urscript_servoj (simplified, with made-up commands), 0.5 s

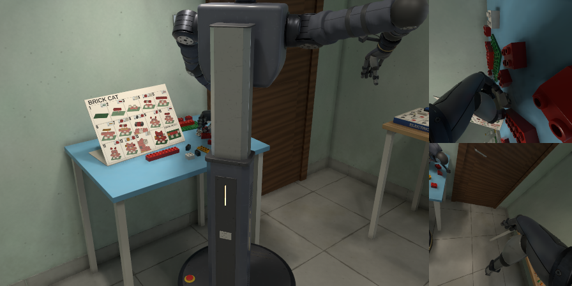R joints 66 128 -79 131 111 -40 -26, 290 -453 373, 0 0 -100, 94 34 0, 96, tips 15 -12 123, 21 106 124, 4 106 125, -13 107 122, -28 104 102. L joints 53 16 -110 51 54 -103 98, 408 307 22, -69 36 -62, -47 -88 0, 20, tips 5 -21 123, 15 -68 126, 7 -44 74, -10 -40 66, -22 -39 60. Torso joints 830. Base. Camera -1300 -343 722, 87 30 -39, 32 -95 -1
right: servoj([1.1581, 2.2408, -1.3852, 2.2824, 1.9453, -0.6946, -0.4508])
right: rq_move(0)
right: set_thumb([0.015, -0.012, 0.123])
right: set_index([0.021, 0.106, 0.124])
right: set_middle([0.004, 0.106, 0.125])
right: set_ring([-0.013, 0.107, 0.122])
right: set_little([-0.028, 0.104, 0.102])
left: servoj([0.9306, 0.2838, -1.9159, 0.8987, 0.9460, -1.7983, 1.7055])
left: rq_move(201)
left: set_thumb([0.005, -0.021, 0.123])
left: set_index([0.015, -0.068, 0.126])
left: set_middle([0.007, -0.044, 0.074])
left: set_ring([-0.010, -0.040, 0.066])
left: set_little([-0.022, -0.039, 0.060])
set_torso([0.830])
set_base([0.000, 0.000, 0.0000])

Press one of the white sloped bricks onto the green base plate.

right: servoj([1.1555, 2.2410, -1.3787, 2.2865, 1.9425, -0.6958, -0.4431])
left: servoj([0.9351, 0.3076, -1.9158, 0.9482, 0.9381, -1.8066, 1.7304])
left: rq_move(247)
left: set_thumb([0.015, -0.029, 0.123])
left: set_index([0.016, -0.057, 0.124])
left: set_middle([0.007, -0.044, 0.072])
left: set_ring([-0.010, -0.040, 0.065])
left: set_little([-0.021, -0.039, 0.059])
set_base([0.000, 0.000, 0.0005])
